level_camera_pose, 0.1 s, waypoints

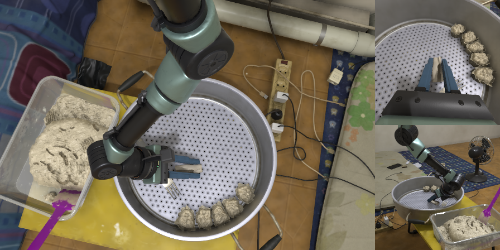R 25 815 92, 73 68 1, 1 0 -100, 22. Camera 1088, 1 97 24, 100 -1 0
R506704273573568501501500400022

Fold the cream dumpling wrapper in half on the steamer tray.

R506704273573568501501500400017
